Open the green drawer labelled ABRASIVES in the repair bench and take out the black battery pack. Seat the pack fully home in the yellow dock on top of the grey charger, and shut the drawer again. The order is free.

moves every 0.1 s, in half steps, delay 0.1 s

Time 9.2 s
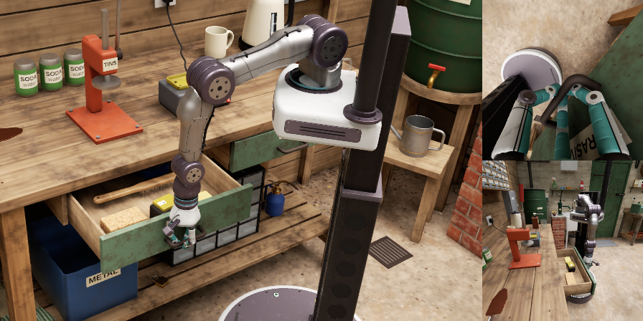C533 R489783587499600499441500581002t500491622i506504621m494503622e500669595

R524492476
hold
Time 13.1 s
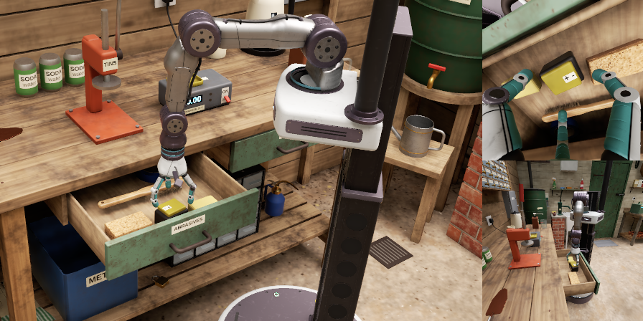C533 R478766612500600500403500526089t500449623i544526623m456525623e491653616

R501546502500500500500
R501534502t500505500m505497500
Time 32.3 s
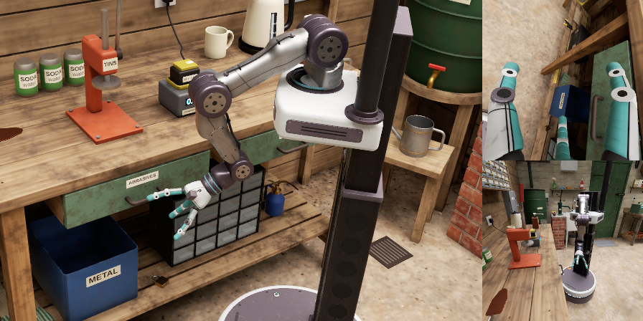C533 R477773602424559474452476585119t500431624i560535623m440535623e499687610

hold
hold
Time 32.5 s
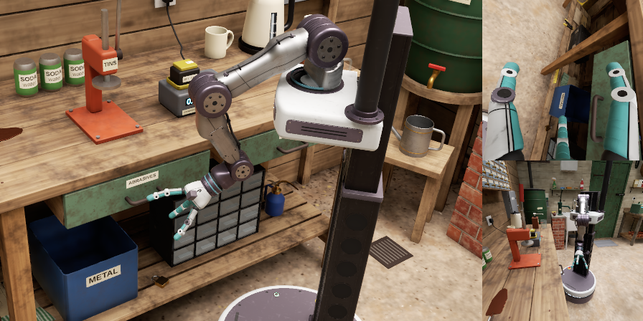C533 R477773602424559474452476585119t500431624i560535623m440535623e499687610

hold
hold
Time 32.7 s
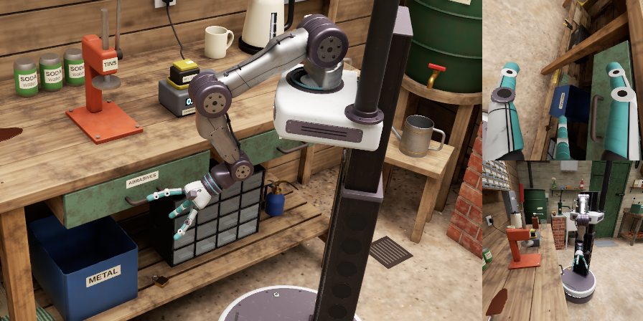C533 R477773602424559474452476585119t500431624i560535623m440535623e499687610

hold
hold
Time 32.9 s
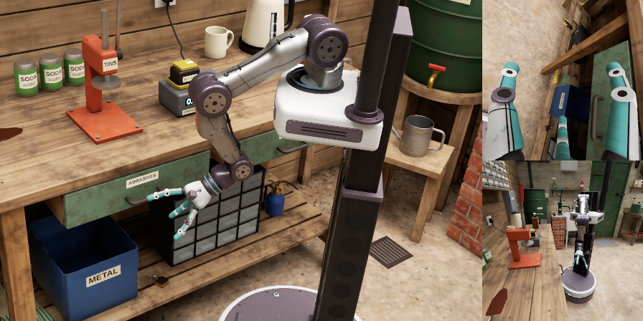C533 R477773602424559474452476585119t500431624i560535623m440535623e499687610

done
